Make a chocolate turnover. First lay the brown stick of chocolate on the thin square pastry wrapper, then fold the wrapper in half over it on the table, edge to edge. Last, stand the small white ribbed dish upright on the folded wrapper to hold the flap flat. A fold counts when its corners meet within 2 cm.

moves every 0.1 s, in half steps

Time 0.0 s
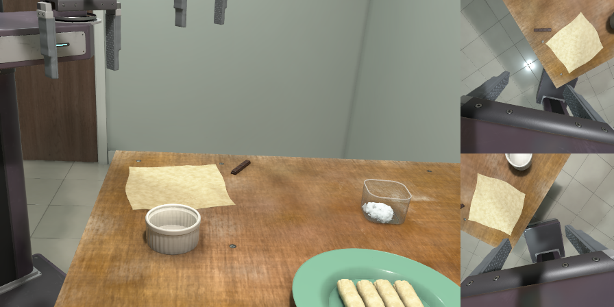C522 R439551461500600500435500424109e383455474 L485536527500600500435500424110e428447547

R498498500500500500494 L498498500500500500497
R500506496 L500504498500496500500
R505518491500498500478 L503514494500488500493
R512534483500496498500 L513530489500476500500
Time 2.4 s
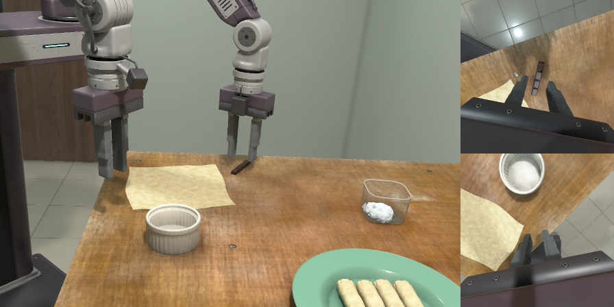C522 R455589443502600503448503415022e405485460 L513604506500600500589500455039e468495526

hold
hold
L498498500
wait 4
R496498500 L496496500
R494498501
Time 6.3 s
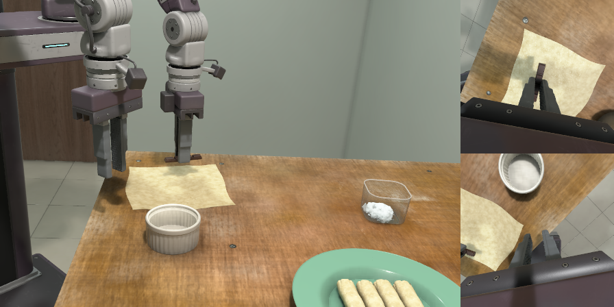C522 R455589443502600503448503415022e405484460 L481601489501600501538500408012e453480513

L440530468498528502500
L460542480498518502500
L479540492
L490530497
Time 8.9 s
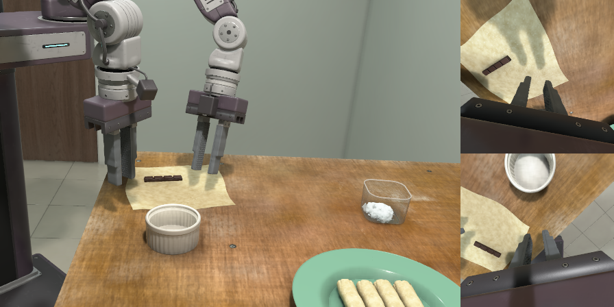C522 R459595447501600503448503415022e408489462 L495600473487594468589497455026e463491518

R525534525 L550500476483452514500
R518526520 L554500476485456512500
R512518515 L554500476489464509500
L544500481491474507500
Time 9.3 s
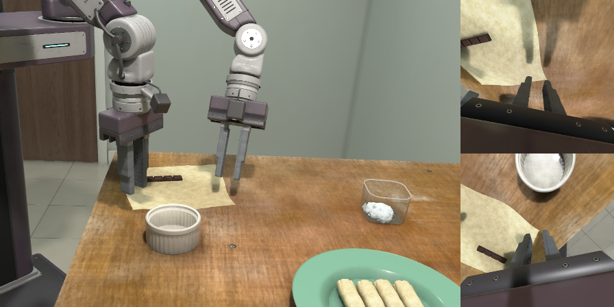C522 R463601451501600503448503415022e411497464 L506600468490589456598503483024e467500521

L531500487494484505500
L515498492498492500500
hold
hold
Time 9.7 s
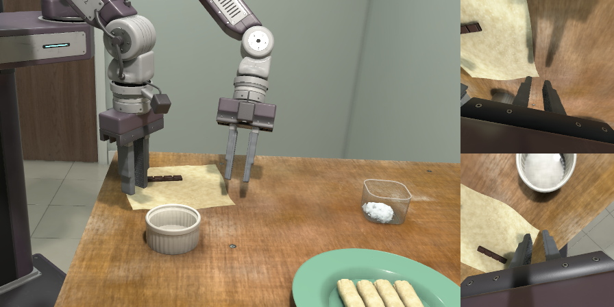C522 R463601451502600503448503415022e411497464 L510600467491588454599504488024e468504522

R498500500
R498500500
hold
hold
R498508500 L496508496500502500500
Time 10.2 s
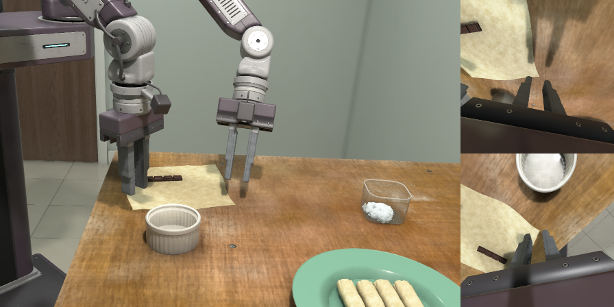C522 R463601451502600503448503415022e411497464 L510600467491588454599503488024e468504522

R498520502 L493518491
R498532504500502500500 L490528485500502500500
R499538506 L492534481500502500500
R499536506 L492530481
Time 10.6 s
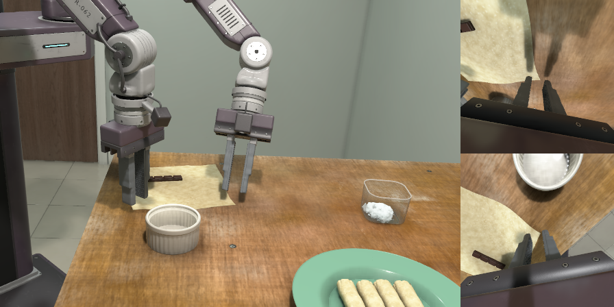C522 R463607452502600503447503415022e412502464 L509606464490588454599504486024e468511520

R498526504 L493522487498502498500
R498512502 L495510494
hold
hold
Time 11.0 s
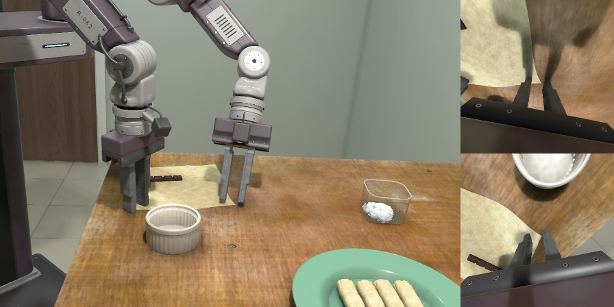C522 R463611452502600503447503415022e412505464 L508609462490588454599503486024e468514519

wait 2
R498502500 L498500498
hold
L496502498
R498504500
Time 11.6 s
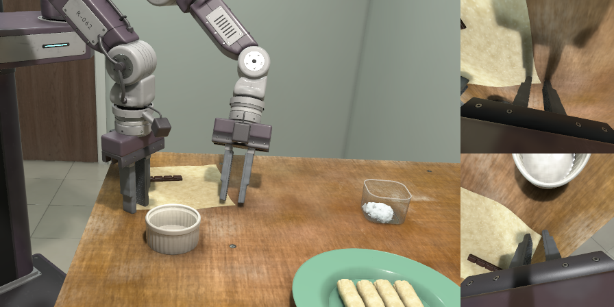C522 R464611452502600503447503415022e412505464 L508609462490588454599503486024e468514519

hold
R498504502500500500492 L494502501500500500491
R500504504 L492502501
R501504508500500500490 L488502501502500500485
R501504508 L490502501
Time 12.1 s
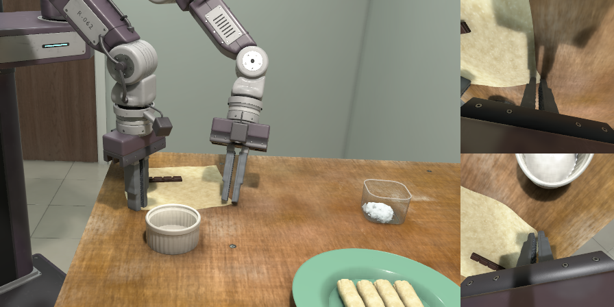C522 R464611453502600503447504415006e413505465 L507609462490588454599503486008e468513519

R501504506500500500495 L490502501500500500495
R501504506 L490502501
R498504504 L492502503
R498504504
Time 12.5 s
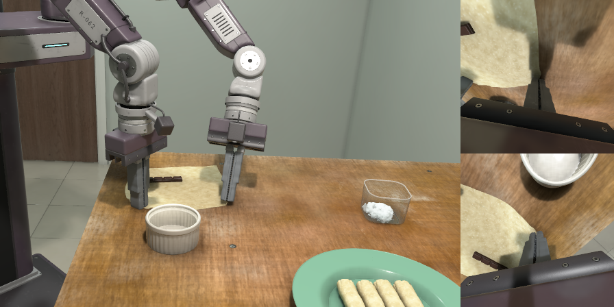C522 R465611454502600503447504415001e413505465 L506609462490588454599503486002e467511519

hold
R498504502 L496502500
hold
hold
R498496502494488503500 L494494501495514494500
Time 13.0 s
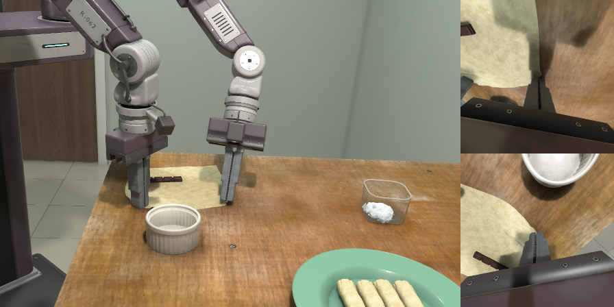C522 R465611455502600503447503415001e413506466 L505609462490588454599503486002e467511519

R498486502489478505500 L492484503491528487500
R499476506484472504500 L493476507488532485500
R497470508484472504500 L493470509488532485500
R495468513484472504500 L492466515486532485500
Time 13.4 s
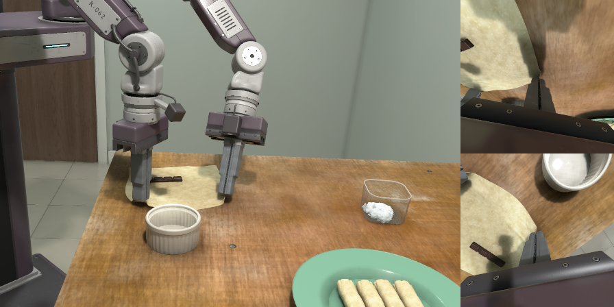C522 R465608455500600495461495408001e413502470 L505606463489586450594494468002e468507521

R494466517485472506500 L490464519486534485500
R491464525485472506500 L489462525488534485500
R490460533484472504500 L488462534488534485500
R489462545484472504500 L483462546486534485500
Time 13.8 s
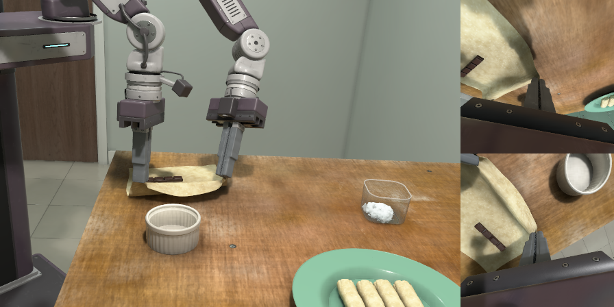C522 R464599461499598481484482403001e413495478 L503598468485582445581478445002e469499526

R486464556485472506500 L482464556486532485500
R483472564485474506500 L481470566488532485500
R482480570485474506500 L480478573488534485500
R482490572487472505500 L480490575488534485500
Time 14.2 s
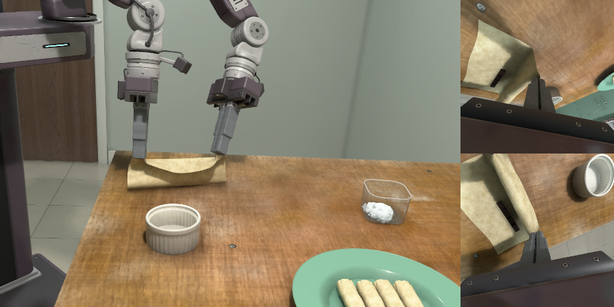C522 R461594472500596471502471404001e411489490 L500592480481579441565465432002e470492535

R482500572487472505500 L482502574488534485500
R481512566486472504500 L481512568488534485500
R482520558484472504500 L483520562488534485500
R485526548487472505500 L488526552488534485500
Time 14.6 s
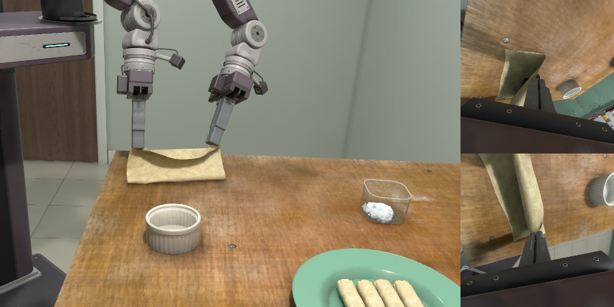C522 R458595487504592461522461410001e409490502 L496593495475576439542452423001e473493544

R490530539487472505500 L488532542488534485500
R491532527486472504500 L491532531488534485500
R492530519484472504500 L494530523488532485500
R493526513484472504500 L496526517488532483500
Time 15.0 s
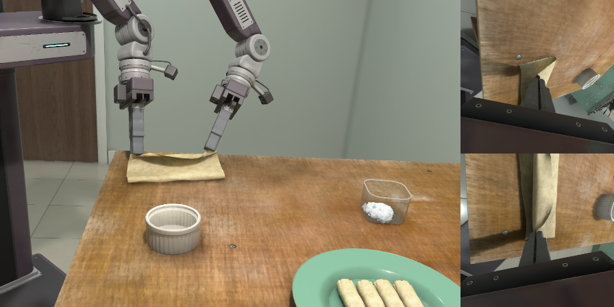C522 R456602495511587452544452424001e408497510 L494601504467573440514440421001e476502548

R495524509486474504500 L497524512490530485500
R495522507490480503500 L497522506493524489500
R494518503492486503500 L498520502495516490500
R496510500 L498512500497508494500
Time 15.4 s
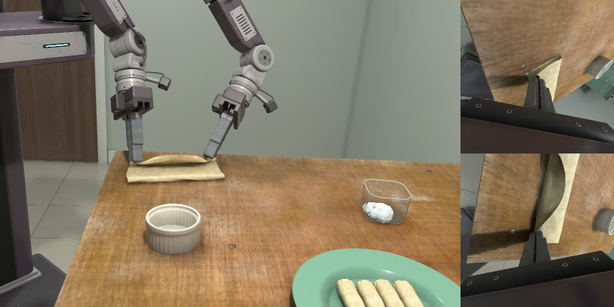C522 R456607496517583447556448436001e407502515 L494606506463572441494435424001e476510549

hold
L498498500
hold
hold
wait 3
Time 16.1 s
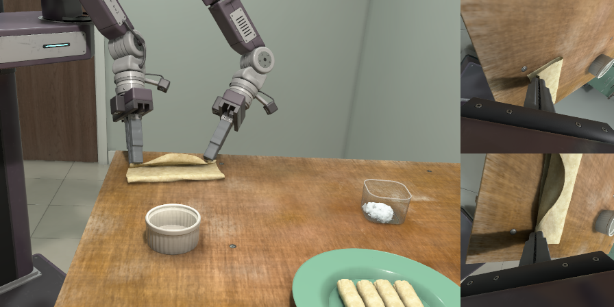C522 R455608496517583447556448436001e407502515 L494607506463572442493435424001e477510549

R498498498500498500500 L498496500498502498500
R500490496502488498500 L500490498495514492500
R501484494503476494500 L500486496492526485500
R501480490505472493500 L499482492490532481500
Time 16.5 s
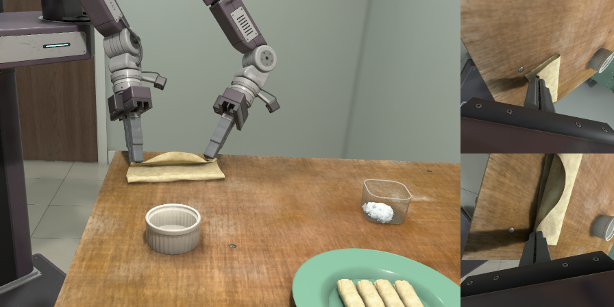C522 R456606496523583449561447441001e407498514 L495605506461572443482433428001e476510548

R500476486506472495500 L501478488490534481500
R502474480506472495500 L504474481490534481500
R505472473505472493500 L505474475490534481500
R506472467505472493500 L507472469490534481500
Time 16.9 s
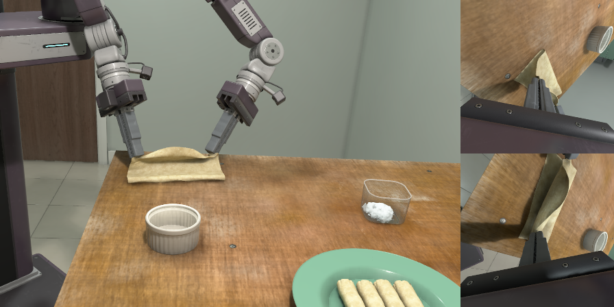C522 R457601492536584459570447452001e405487508 L496601502458574448456433441001e476509544

R508470463506472495500 L506470465490532481500
R508472461506470495500 L508472465488532479500
R506474461505470493500 L506476465488534479500
R505480469505472493500 L505482473490534481500
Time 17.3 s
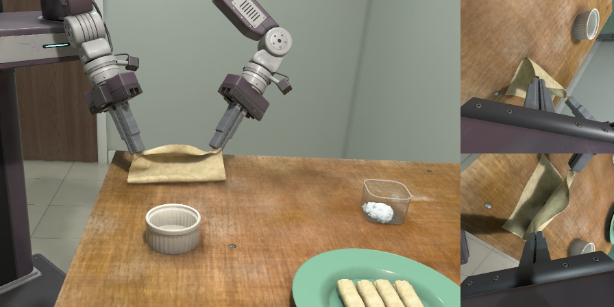C522 R459596483546584472577446465001e405479497 L498595494456576452434437460001e475509539

R504486479505472493500 L504488483490532483500
R499496494503474494500 L502498498490526485500
R495504511504480496500 L497506512493520487500
R491514525 L491514525495512492500
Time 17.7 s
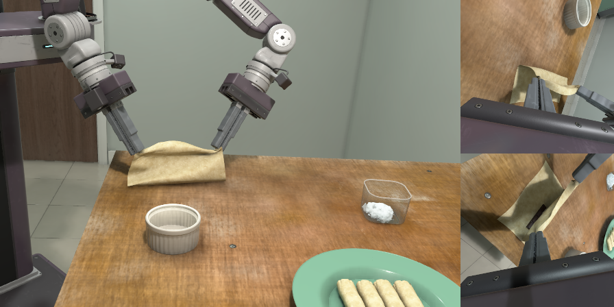C522 R459595482553583483580444477001e405477491 L499595493456579457420443478001e475510537

R488520534502496500500 L490520533
R486524538 L490524539
R488528536 L490526539
R489528531 L490526533
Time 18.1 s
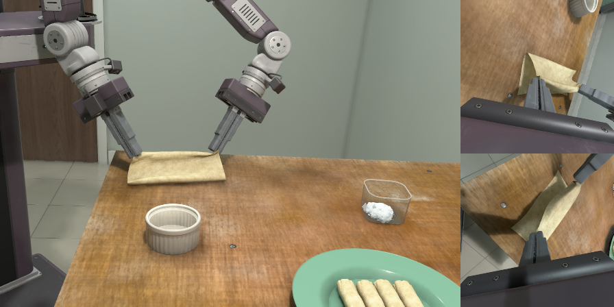C522 R457600489554583485580444478001e406481496 L497600501456578456420444481001e475510541

R489526527 L491524527
R490522521 L490522523
R492520515 L494520517
R493518511 L495518511
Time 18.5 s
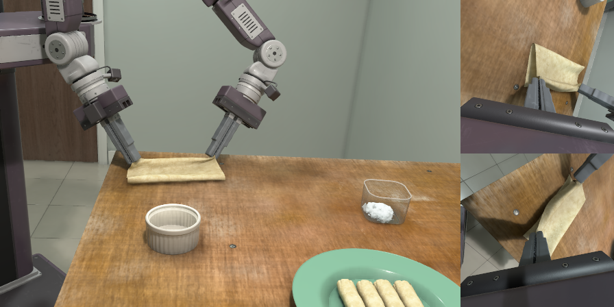C522 R455606494554583485580444478001e408486501 L496605506456578456420444480001e476512543

R495516507 L497516506
L498508504
L498500502
hold
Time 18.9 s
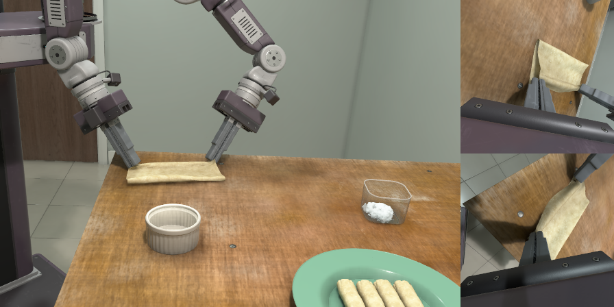C522 R455608495554583485580444478001e408488502 L496608507456578457420444480001e476514544

hold
R498500500500500500511 L498498498500500500512
hold
hold
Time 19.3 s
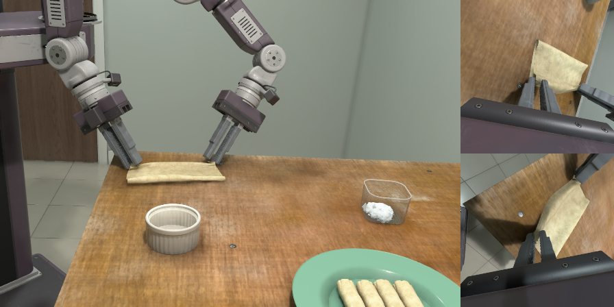C522 R455608495554583485580444478012e408488502 L496608507456578457420444480013e476515544

hold
R498496498500500498503 L498498500
R494488501 L503486506
R488476503500500500505 L507472509500500498512
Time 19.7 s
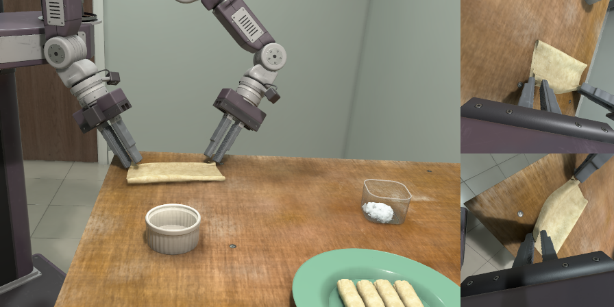C522 R454607495554583485580444478020e408488502 L496606508456579457420444480025e476514544

R480462504 L511454509
R475448507500500500510 L512442501500502496524
R470436505 L502446464495506492500
R468430503500500500510 L488460423493508489522
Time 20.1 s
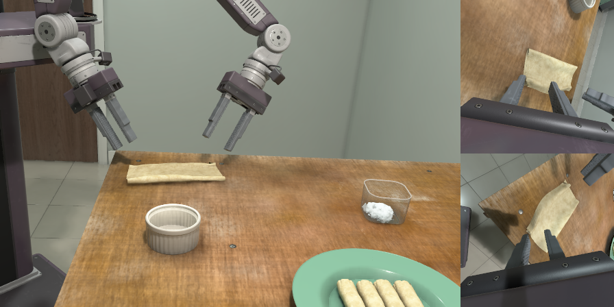C522 R449595496554583485580444478040e402478502 L498596503458579456417447484063e475506543

R468432501 L479470400490510483500
R472438501500500500503 L476474394488512479517
R478454500 L476478394485516473500
R486470500 L478480394483518470511
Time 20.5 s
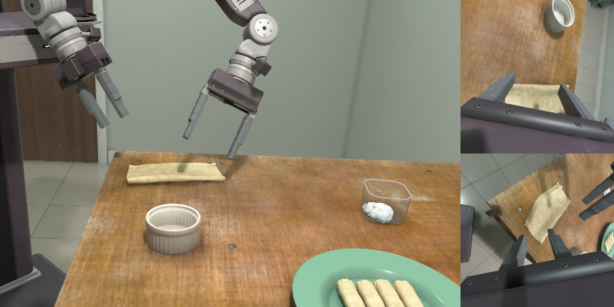C522 R444583496554583485580444478043e393466501 L494591481467582453408461497100e471496532

R492484501 L480484392480518468500
R496494500 L480488390480518468505
L478492390481518470500
L478496390483518472504
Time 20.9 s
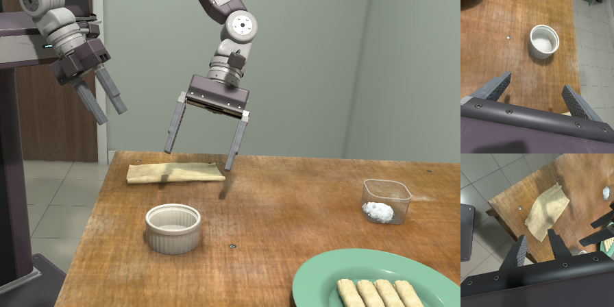C522 R444582496554583485580444478043e392464501 L490589458478581446402483514109e464492521

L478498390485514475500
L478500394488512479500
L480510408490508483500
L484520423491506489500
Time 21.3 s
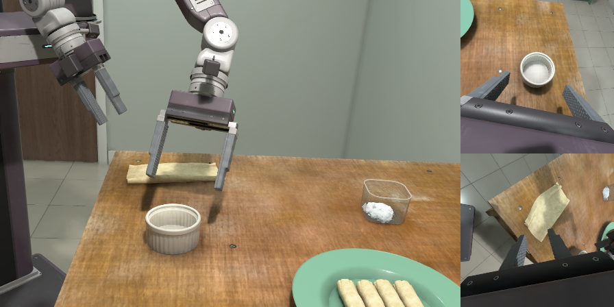C522 R444582496554583485580444478043e392464501 L486591437484580442403498523109e458496510

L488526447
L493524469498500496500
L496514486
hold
